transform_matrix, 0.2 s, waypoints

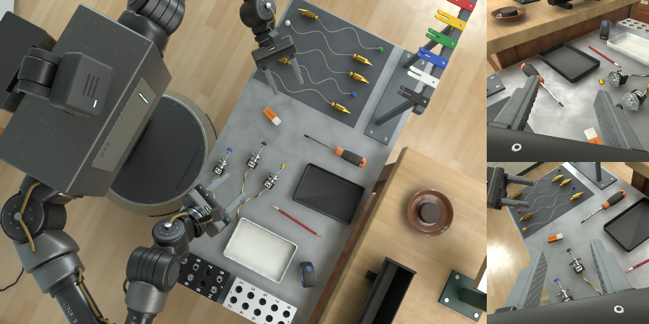R 405 -3 328, 26 77 -58, 93 -36 -6, 48. L 400 316 190, 76 -57 -31, -64 -73 -25, 60. Base. Camera 438 -36 1436, -3 9 -100, 88 48 1
right matrix: 0.255 0.931 0.261 0.405 0.522 -0.360 0.773 -0.003 0.814 -0.061 -0.577 0.328; gripper: 0.048
left matrix: 0.084 -0.639 0.765 0.400 -0.389 -0.727 -0.565 0.316 0.917 -0.250 -0.310 0.190; gripper: 0.060
base: 0.000 0.000 0.000

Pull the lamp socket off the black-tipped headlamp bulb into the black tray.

right matrix: 0.218 0.954 0.207 0.406 0.579 -0.297 0.759 0.009 0.786 -0.046 -0.617 0.278
left matrix: 0.093 -0.764 0.638 0.403 -0.461 -0.602 -0.653 0.286 0.883 -0.233 -0.408 0.169
base: 0.000 0.000 -0.001
